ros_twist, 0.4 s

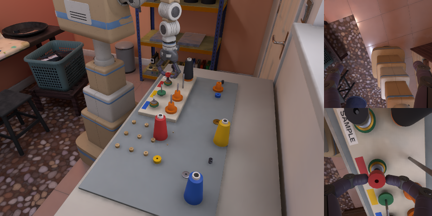R -73 -531 937, -1 1 -100, -3 -100 -1, 26, tips 0 -24 130, 0 19 131. L 454 134 1057, 0 0 -100, 0 -100 0, 126, tips 0 75 146, 0 -74 147. Base. Camera -893 -1055 1480, 66 45 -60, 56 -83 0

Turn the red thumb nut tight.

right_twist: {linear: {x: 0.003, y: 0.000, z: 0.002}, angular: {x: -0.01, y: 0.00, z: 1.96}}
right_gripper: {position: 0.035}
right_thumb: {thumb_x: 0.000, thumb_y: -0.001, thumb_z: 0.000}
right_index: {index_x: 0.000, index_y: 0.009, index_z: 0.000}
left_twist: {linear: {x: 0.000, y: 0.000, z: 0.000}, angular: {x: 0.00, y: 0.00, z: 0.00}}
left_gripper: {position: 0.126}
left_thumb: {thumb_x: 0.000, thumb_y: 0.000, thumb_z: 0.000}
left_index: {index_x: 0.000, index_y: 0.000, index_z: 0.000}
cmd_vel: {linear: {x: 0.000, y: 0.000}, angular: {z: 0.000}}
